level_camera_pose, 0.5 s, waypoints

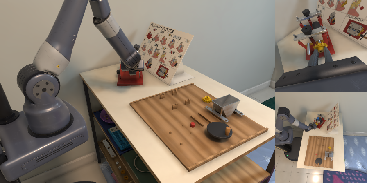R -40 471 1025, -1 62 79, 100 -1 2, 21. Base. Camera 1423, -2 51 86, 100 3 0
R490618506499562579600499502021 B500500500

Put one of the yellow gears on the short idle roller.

R490618511499562579600499502000
